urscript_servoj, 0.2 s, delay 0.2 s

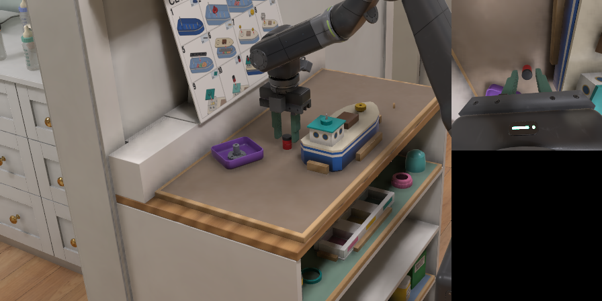R joints 9 40 77 0 62 89, 580 -146 51, 0 0 -100, -99 14 0, 36. Torso joints 366. Base. Camera -49 1303 857, 43 -77 -47, -89 -44 -8
servoj([0.1526, 0.7035, 1.3520, 0.0021, 1.0860, 1.5539])
rq_move(172)
set_torso([0.366])
set_base([0.000, 0.000, 0.0000])

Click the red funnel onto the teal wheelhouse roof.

servoj([0.1525, 0.7182, 1.3624, 0.0025, 1.0617, 1.5538])
rq_move(255)
set_base([0.000, 0.000, 0.0001])
